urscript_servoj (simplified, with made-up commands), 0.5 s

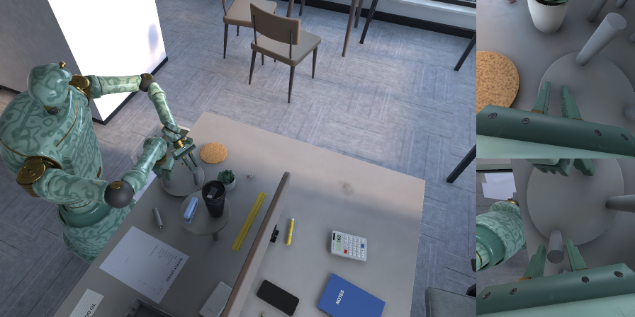R joints 107 19 -105 102 -116 90 -22, 470 -41 833, -1 0 -100, 98 -22 -1, 37. L joints 84 35 -97 99 -142 46 22, 587 61 772, 46 -46 -76, -71 -70 0, 20. Torso joints 226. Base. Camera 806 -911 2053, 0 62 -78, 100 -1 -1
right: servoj([1.8593, 0.3232, -1.8382, 1.7719, -2.0197, 1.5670, -0.3762])
right: rq_move(170)
left: servoj([1.4704, 0.6169, -1.6854, 1.7194, -2.4794, 0.7974, 0.3761])
left: rq_move(208)
set_torso([0.226])
set_base([0.000, 0.000, 0.0000])

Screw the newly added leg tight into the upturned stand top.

right: servoj([1.9453, 0.2943, -1.9423, 1.7708, -1.9079, 1.4536, -1.4267])
left: servoj([1.4662, 0.6091, -1.6916, 1.7059, -2.4773, 0.7983, 0.3723])
set_base([0.000, 0.000, 0.0001])
